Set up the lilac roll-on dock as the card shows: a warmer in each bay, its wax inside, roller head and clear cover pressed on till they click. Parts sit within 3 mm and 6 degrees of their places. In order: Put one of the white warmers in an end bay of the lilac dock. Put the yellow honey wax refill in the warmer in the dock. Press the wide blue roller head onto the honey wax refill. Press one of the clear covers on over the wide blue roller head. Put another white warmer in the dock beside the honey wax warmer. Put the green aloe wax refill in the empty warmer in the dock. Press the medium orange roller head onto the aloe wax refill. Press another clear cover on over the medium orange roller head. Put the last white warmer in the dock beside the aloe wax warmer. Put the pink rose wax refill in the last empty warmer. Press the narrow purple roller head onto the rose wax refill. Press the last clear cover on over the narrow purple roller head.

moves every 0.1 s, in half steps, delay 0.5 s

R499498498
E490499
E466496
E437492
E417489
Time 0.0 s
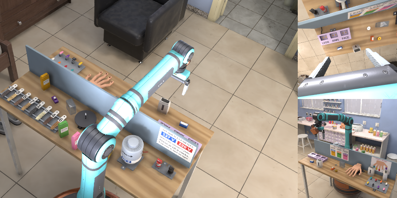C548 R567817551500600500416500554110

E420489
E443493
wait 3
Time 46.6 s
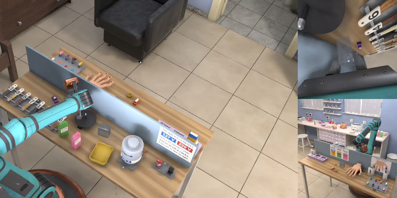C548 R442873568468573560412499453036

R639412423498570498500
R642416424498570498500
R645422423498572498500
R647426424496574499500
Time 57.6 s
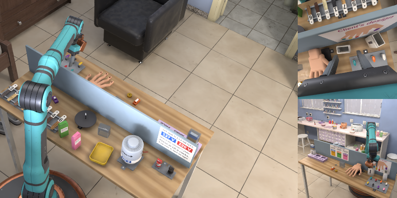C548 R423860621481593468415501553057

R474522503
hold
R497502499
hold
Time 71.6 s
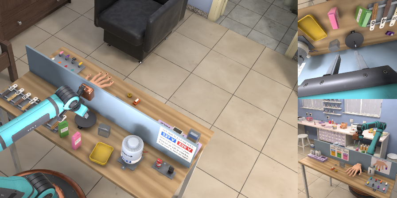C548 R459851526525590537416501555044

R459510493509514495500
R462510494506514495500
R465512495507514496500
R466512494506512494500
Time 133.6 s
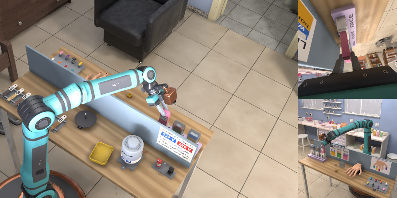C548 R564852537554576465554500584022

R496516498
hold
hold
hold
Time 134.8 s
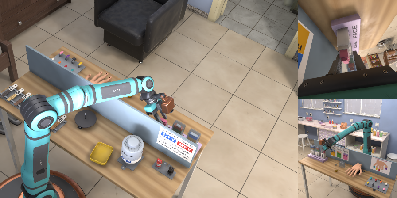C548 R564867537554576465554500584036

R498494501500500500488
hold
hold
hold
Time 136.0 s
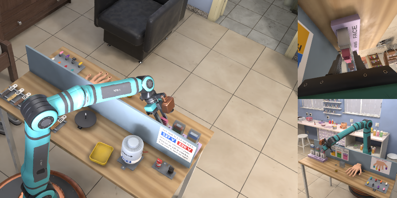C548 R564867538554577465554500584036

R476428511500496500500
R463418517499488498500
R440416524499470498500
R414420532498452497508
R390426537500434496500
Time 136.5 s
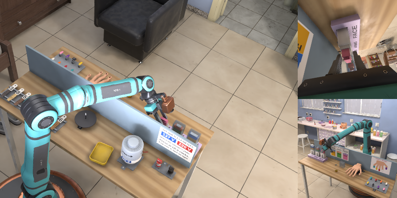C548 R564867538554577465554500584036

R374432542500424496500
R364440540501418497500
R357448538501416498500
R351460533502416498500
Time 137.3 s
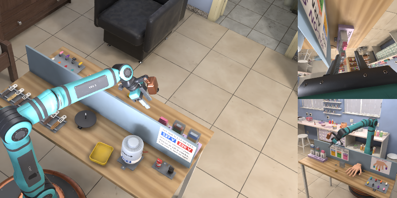C548 R540843547566575492511501599044

R334518527501416503500
R336530529500414503500
R337542532500414503500
R340554536501414502500
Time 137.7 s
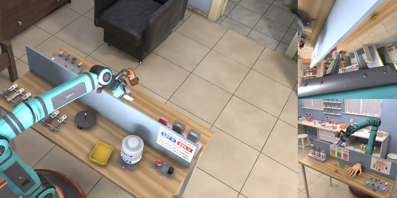C548 R514838552563574524464501593044

R342564542502416503500
R348572546502416504500
R349578547501416504500
R353586548503414503500
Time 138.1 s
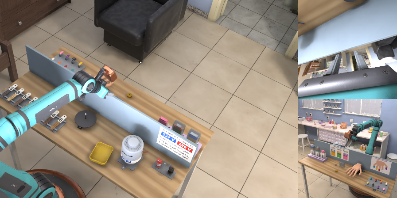C548 R487840557545574550425501566044

R357592549502416504500
R364594547502418504500
R371594546502424502500
R389588539501434502500
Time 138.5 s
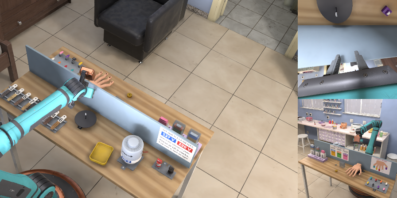C548 R461850563517574565403501523044

R408580534501448503500
R436566527500464504500
R456556521498478503500
R475536513
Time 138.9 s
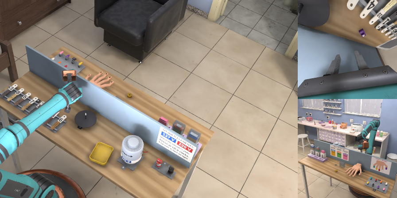C548 R437865571485574566403501476044

hold
hold
hold
hold
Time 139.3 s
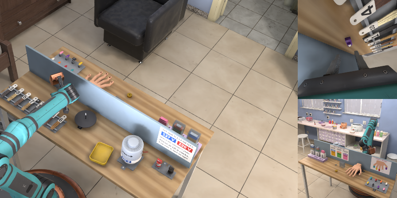C548 R421878577464573558416501446044

hold
hold
R501498498
hold
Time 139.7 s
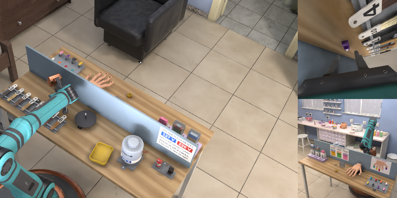C548 R418883579460573555418500442044

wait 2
R495514504
R489528509501502498500
R484544516
R484546518
R489538516
R493526510
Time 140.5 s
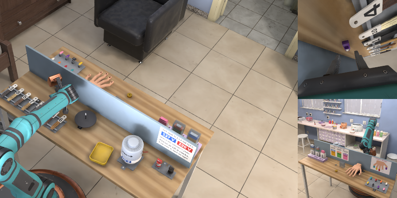C548 R418883579460573555418500442044

R495514504
hold
hold
R498498499502500501486
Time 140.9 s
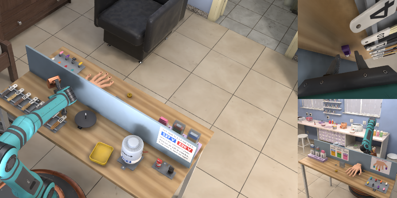C548 R416890582461573556418500443044

hold
hold
R500498500
hold
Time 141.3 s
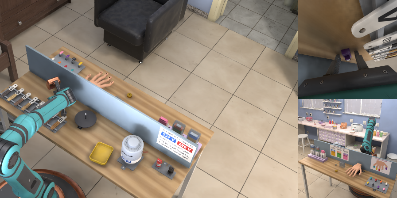C548 R415893583461573556418500443044

R500498500500500500482
hold
R500498497
hold
R500496497
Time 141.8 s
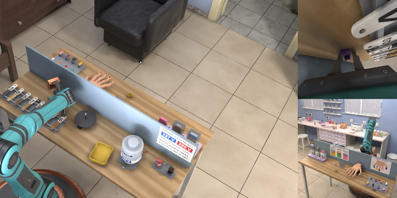C548 R415893583461573556418500443030

R498490499
R498478499
R498464499
R500456497
R500456497
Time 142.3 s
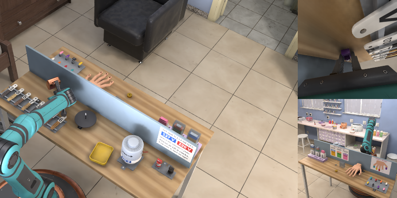C548 R415893583461573556418500443021

R501466498
hold
R500490497
R498496499
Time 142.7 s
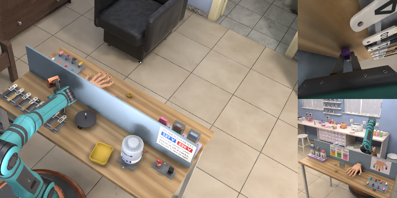C548 R415890583461573556418500443021

hold
R498498499
R502494497500502500500
R513472492500508500500
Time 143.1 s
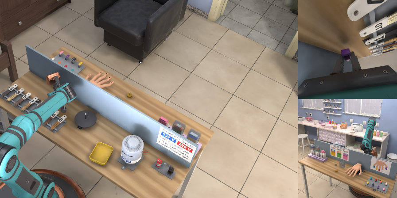C548 R415885583461573556418500443021

R530448482500518500500
R557420469500536500500
R586404455500552500500
R606396443501564498500
R620394438501570498500
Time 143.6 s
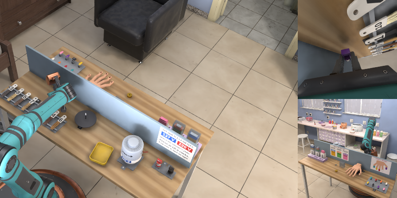C548 R415884583461573556418500443021

R628396434501574498500
R633398433502578499500
R637402433502580498500
R642406433502582498500
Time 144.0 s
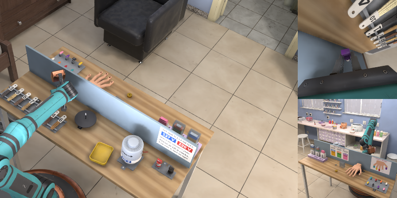C548 R425872578473573563408499461021

R649416436502582498500
R657422441500584498500
R664436447499586496500
R670446453498586496500
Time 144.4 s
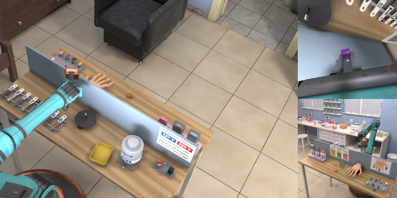C548 R446855567501572569400499502021

R674462459498586497500
R676474464499586498500
R678490470499588499500
R678500472498588499500
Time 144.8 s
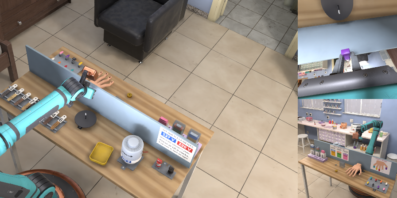C548 R471841557532572562412499547021

R676512473498586499500
R673522472497586501500
R667536469498584499500
R663546468498584500500
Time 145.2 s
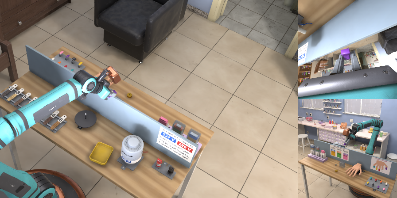C548 R499834550557572539444499583021

R653554466498580500500
R642560464498576500500
R620566470498566498500
R595568474497554499500
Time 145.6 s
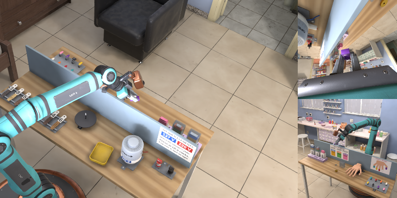C548 R528836545568573507490499600021

R565564483499536498500
R537554490500522500500
R516534495
R503516498
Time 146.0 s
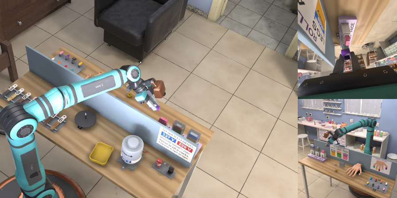C548 R554845540563574477535499594021

hold
hold
hold
hold
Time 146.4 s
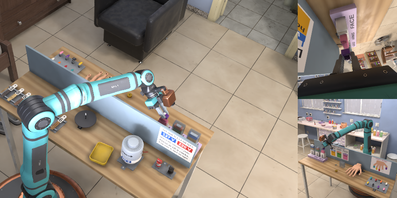C548 R565856537557573464554500584021

hold
R496496501
hold
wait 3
R497504499
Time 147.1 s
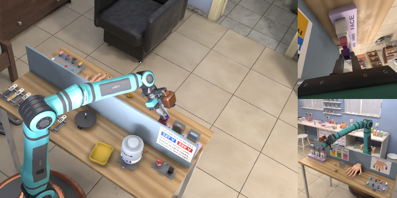C548 R565858537557573463554500584021

R496512498
R498516497
R498514497
R499508498
R497506499
R499510498
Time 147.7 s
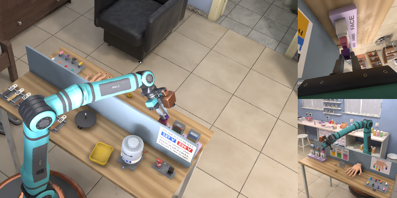C548 R565858537557573463554500584021

R501516497
R502522496
R503528498
R502528496499500503500
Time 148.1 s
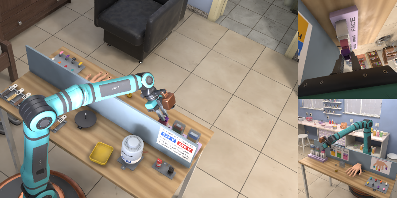C548 R565860537557573463554500584021

hold
R502520496
hold
R499512498
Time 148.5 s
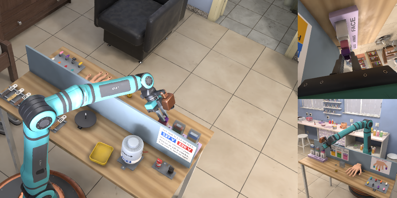C548 R565861537558572463554499584021

R497502499
R496494500
R496490500
R494488499
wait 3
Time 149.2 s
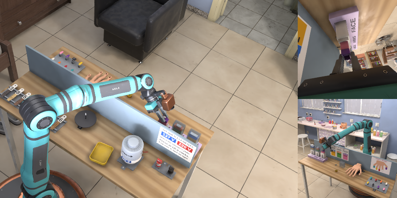C548 R565862537558572463554500584021

hold
R497500499
R497502499500500500515
hold
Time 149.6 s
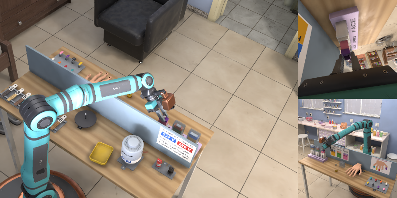C548 R565861537557573463554500584021

hold
hold
hold
hold
R492478503
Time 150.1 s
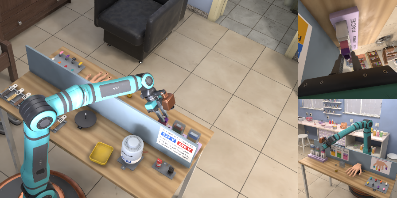C548 R565862537557573463554500584035

R485456507
R479436511
R472434516
R461450525500502500500
R446470535501504502522
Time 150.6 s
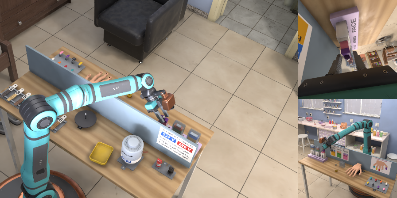C548 R565862537557573463554500584036

R423494550502504503500
R402510565503506505500
R385524577503506505500
R376532584506508505500
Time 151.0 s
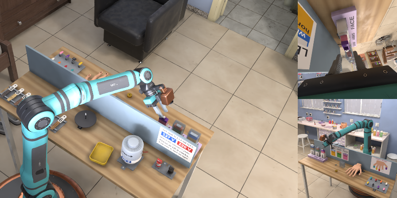C548 R562853539557573463554500584036

R372538586505508507500
R369540585505508507500
R369544585505508506500
R373544584506508508500
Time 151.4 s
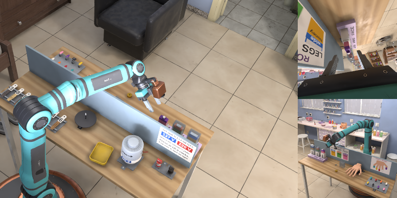C548 R549852548555575462557500582058

R382544580506508508500
R394542572
R412542557504506505500
R432542543504504505500
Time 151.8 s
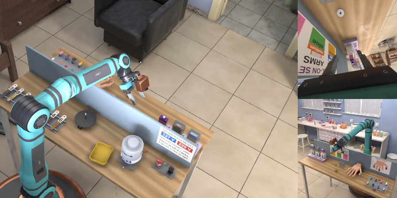C548 R528858562551577461560500580058

R459544523
R481544511
R496532501
R499516498
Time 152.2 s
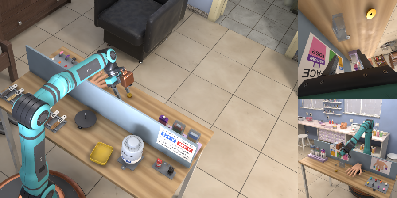C548 R509865575547579462563500577058

hold
hold
hold
hold
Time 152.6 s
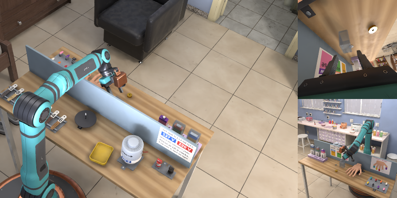C548 R502873580545580462564500576058

hold
hold
R502498496
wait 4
R505512493500502500500
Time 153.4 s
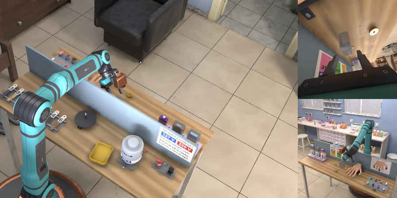C548 R502874580545581462564500576058

R509526489
R514540486
R514542485
R511534488
R506524492
